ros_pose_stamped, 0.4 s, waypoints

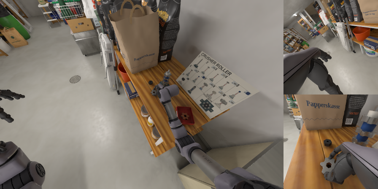R 623 -295 13, 18 43 -88, 85 -52 -8, 21, tips 14 22 124, 23 72 125, 5 44 68, -11 40 60, -27 38 55. L 593 425 311, 0 0 -100, -100 0 0, 96, tips 15 12 123, 26 -105 124, 5 -106 125, -16 -106 122, -40 -102 103. Base. Camera 226 -25 682, 52 -20 -83, -36 -93 0
right_pose: {position: {x: 0.6234, y: -0.2954, z: 0.0131}, orientation: {x: -0.851, y: -0.465, z: -0.190, w: 0.151}}
right_gripper: {position: 0.0208}
right_thumb: {thumb_x: 0.0139, thumb_y: 0.0222, thumb_z: 0.1241}
right_index: {index_x: 0.0228, index_y: 0.0725, index_z: 0.1253}
right_middle: {middle_x: 0.0050, middle_y: 0.0436, middle_z: 0.0676}
right_ring: {ring_x: -0.0115, ring_y: 0.0402, ring_z: 0.0595}
right_little: {little_x: -0.0271, little_y: 0.0376, little_z: 0.0548}
left_pose: {position: {x: 0.5926, y: 0.4246, z: 0.3106}, orientation: {x: -0.707, y: 0.707, z: 0.000, w: 0.000}}
left_gripper: {position: 0.0960}
left_thumb: {thumb_x: 0.0150, thumb_y: 0.0120, thumb_z: 0.1231}
left_index: {index_x: 0.0259, index_y: -0.1054, index_z: 0.1244}
left_middle: {middle_x: 0.0050, middle_y: -0.1062, middle_z: 0.1253}
left_ring: {ring_x: -0.0161, ring_y: -0.1063, ring_z: 0.1217}
left_little: {little_x: -0.0397, little_y: -0.1020, little_z: 0.1032}
base: {forward: 0.0000, left: 0.0000, turn_left: 0.000}

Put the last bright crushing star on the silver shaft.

right_pose: {position: {x: 0.6234, y: -0.2954, z: 0.0381}, orientation: {x: -0.852, y: -0.464, z: -0.190, w: 0.150}}
right_gripper: {position: 0.0059}
right_thumb: {thumb_x: 0.0180, thumb_y: 0.0472, thumb_z: 0.1171}
right_index: {index_x: 0.0207, index_y: 0.0472, index_z: 0.1173}
right_middle: {middle_x: 0.0050, middle_y: 0.0436, middle_z: 0.0631}
right_ring: {ring_x: -0.0115, ring_y: 0.0412, ring_z: 0.0565}
right_little: {little_x: -0.0272, little_y: 0.0389, little_z: 0.0519}
left_pose: {position: {x: 0.5923, y: 0.4248, z: 0.3099}, orientation: {x: -0.707, y: 0.707, z: 0.000, w: 0.000}}
base: {forward: -0.0003, left: 0.0006, turn_left: 0.000}
